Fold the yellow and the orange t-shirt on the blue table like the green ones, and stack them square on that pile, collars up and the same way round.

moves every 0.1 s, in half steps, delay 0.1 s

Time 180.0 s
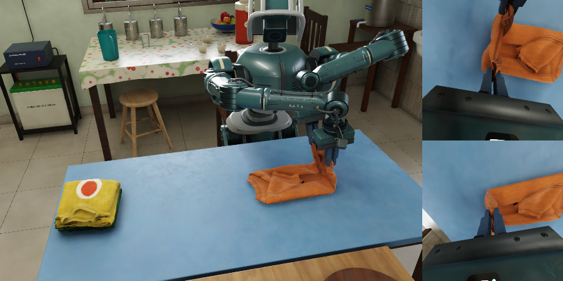C531 R585668486508599510402510481008e511618508 L579668516515596477402510481006e641594546

B500467499
B501470500
L500500500 B501474500
B501479500
B500485500
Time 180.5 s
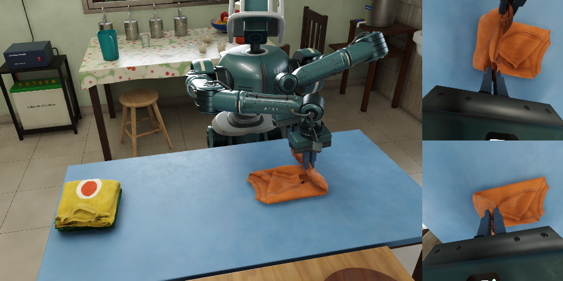C531 R568668483508599510402510481008e494618505 L562668513515596477402511482006e624594542

B500492500
hold
hold
hold
hold
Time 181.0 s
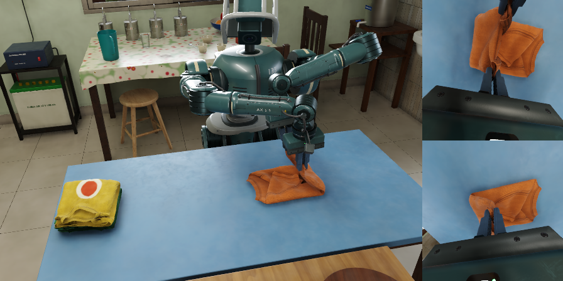C531 R564668482508599510402510481008e490618504 L557668512515596477402510482006e620594541

hold
R492504499501500498500 L492504499501500498500
R484508498500500494500 L484508498500500496500
R476514494501500492500 L476514494501500492500
R473518493501500492500 L473516493502500490500
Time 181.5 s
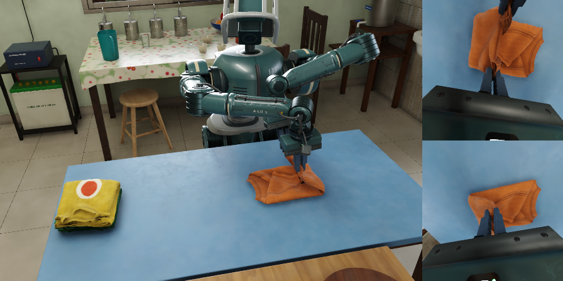C531 R562669481511599510403513481008e487618503 L555669511517596477403513482006e618594540

R470520494504500491500 L469520491502500490500
R468522493503500488500 L466524492502500490500
R466526492503500488500 L466526492500500489500
R466528492503500488500 L468526493500500489500
R468528493503500488500 L468528493503500488500
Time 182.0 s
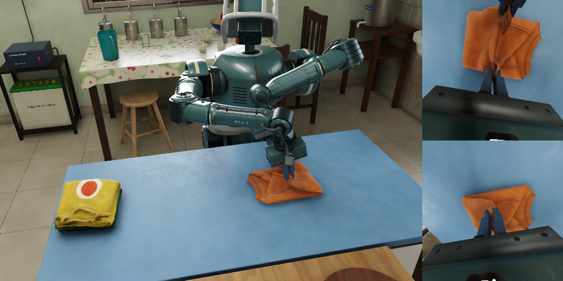C531 R553675479521597513404523482008e474624502 L547675509526594479404523482006e603597534

R472528495502500490500e457516504 L470530494503500488500
R476528496502500490500 L474528494502500490500
R478524495502500490500 L478526495501500492500
R481522494501498492500 L483522495500500494500
R486518496500500494500 L486518496500500494500
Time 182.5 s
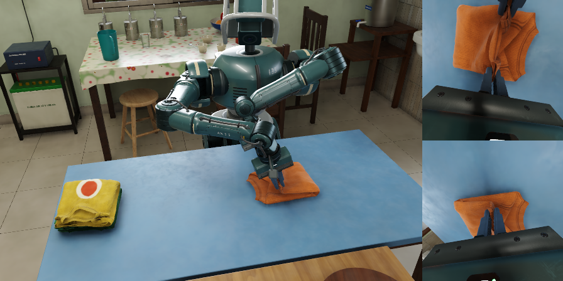C531 R546683478530594515407532482008e463629502 L540683508535592481407532482006e589602530

R494510500 L492510499
hold
hold
R500500500
R498500499502500501506 L500500500500500500507
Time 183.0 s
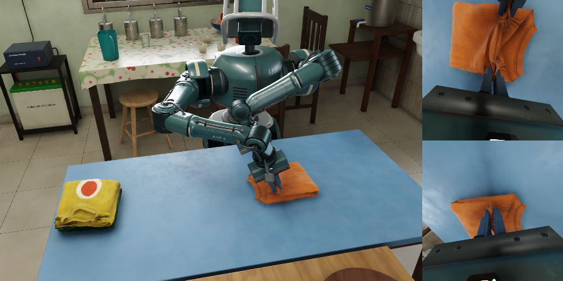C531 R545684477532594515408534482008e460632503 L538685507537591481408534482006e585604529

R496500498501500503500 L496500498499500502500
R492500499498500504513 L492500499498500504517
R488500497498500506500 L488500497500500506500
R484500498500500506515 L484500498500500506516
R482500497499500508500 L482500497499500508500
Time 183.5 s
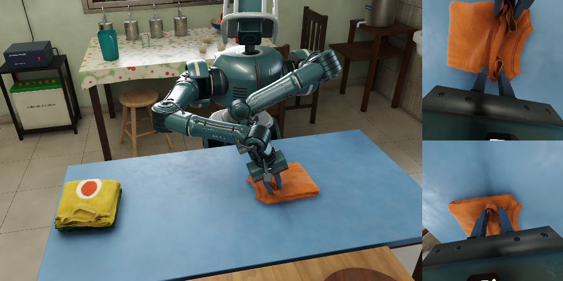C531 R543684477529595514407531482029e460631503 L536684507534592481407531482029e586604529

R478498495499500508514 L480500496499500508514
R478498495499500508500 L478498495499500508500
R478498495498500510508 L478496495498500510507
R480494496498500510500 L480494496498500510500
R484490498499500508500 L484492498499500508500
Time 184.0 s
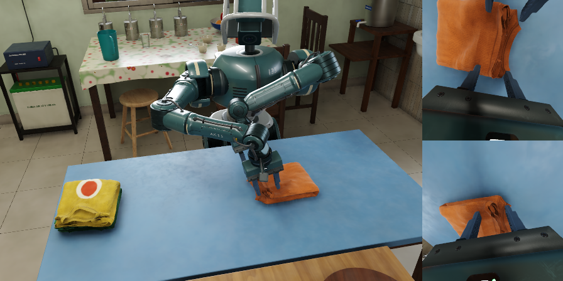C531 R537684476521597513404523482053e459629503 L531684506527594479404523481053e585605529

R486490498500500506500 L486490498498500506500
R490490498 L492490499498500504500
R496494498499500502500
hold
L500500500
